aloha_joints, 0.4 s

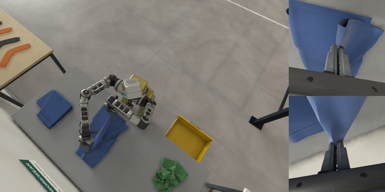R joints 111 10 -101 60 95 -53 50, 657 16 912, 60 34 -72, -17 94 31, 4. L joints 131 15 -85 102 125 -97 86, 307 -2 966, 13 1 -99, 8 100 2, 2. Torso joints 180. Base. Camera 540 399 2217, -38 -19 -91, -56 83 6
[2.288, 0.265, -1.476, 1.776, 2.178, -1.689, 1.494, 0.02, 1.932, 0.183, -1.764, 1.047, 1.664, -0.927, 0.864, 0.03, 0.180, 0.000, 0.000, 0.000]

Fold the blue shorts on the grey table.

[2.246, 0.137, -1.532, 1.725, 2.166, -1.618, 1.525, 0.02, 1.896, 0.255, -1.762, 1.111, 1.660, -0.898, 0.848, 0.00, 0.180, 0.000, 0.000, 0.001]
